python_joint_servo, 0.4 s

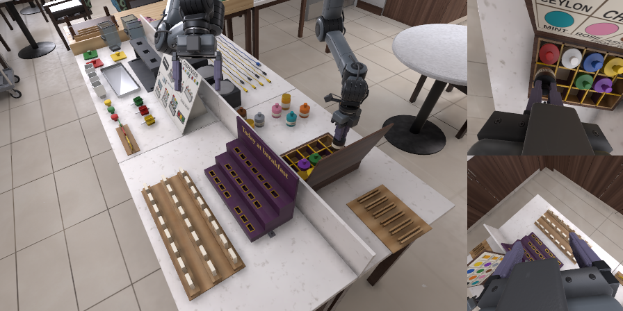R joints 30 20 -37 117 57 -101 -16, 571 -180 508, 65 0 -76, 0 -100 0, 94. L joints -12 -1 12 97 -22 -85 44, 349 293 131, 0 0 -100, 55 -83 0, 16. Torso joints 776. Base. Camera 1192 -8 922, -67 -10 -73, -8 99 -6
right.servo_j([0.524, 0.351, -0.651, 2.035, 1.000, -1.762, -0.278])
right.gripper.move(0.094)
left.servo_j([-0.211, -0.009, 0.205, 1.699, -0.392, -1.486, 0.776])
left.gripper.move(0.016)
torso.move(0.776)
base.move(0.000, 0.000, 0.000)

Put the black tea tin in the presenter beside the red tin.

left.servo_j([-0.209, 0.013, 0.184, 1.647, -0.377, -1.437, 0.783])
left.gripper.move(0.000)
